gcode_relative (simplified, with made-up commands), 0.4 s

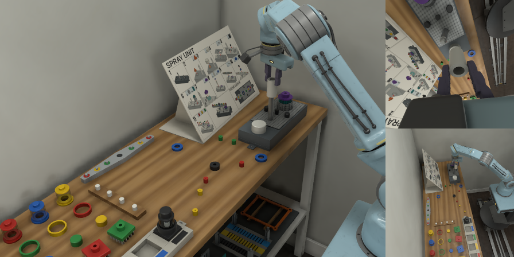R 554 -272 218, 2 1 -100, -96 27 -1, 31. Base. Camera -19 835 807, 53 -66 -53, -79 -61 -4

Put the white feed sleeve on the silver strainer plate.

G91 G1 X13.0 Y-28.6 Z2.3 A0.1 B0.2 C6.8 S28.0
